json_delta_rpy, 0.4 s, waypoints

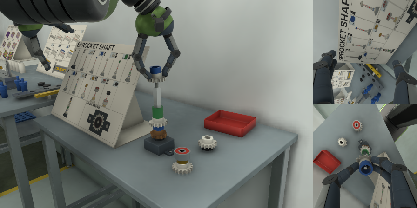R 367 -164 216, 0 0 -100, -68 73 0, 27, tips 0 -21 145, 12 23 147, -12 24 147. L 403 220 263, 69 0 -72, -72 0 -69, 126, tips 0 75 145, 12 -74 147, -12 -74 147. Base. Camera -205 -493 350, 82 48 -32, 49 -87 -4

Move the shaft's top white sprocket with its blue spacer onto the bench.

{"right": {"position": {"x": -38.6, "y": -3.4, "z": 32.2}, "rotation": {"roll": 0.0, "pitch": 0.2, "yaw": 0.0}, "grip": 0.10, "thumb": {"thumb_x": 0.0, "thumb_y": 29.6, "thumb_z": -14.8}, "index": {"index_x": 0.0, "index_y": -25.1, "index_z": -10.1}, "middle": {"middle_x": 0.0, "middle_y": -25.1, "middle_z": -10.1}}, "left": {"position": {"x": 0.6, "y": 0.3, "z": -0.3}}, "base": {"forward": -0.5, "left": 0.1, "turn_left": 0.0}}
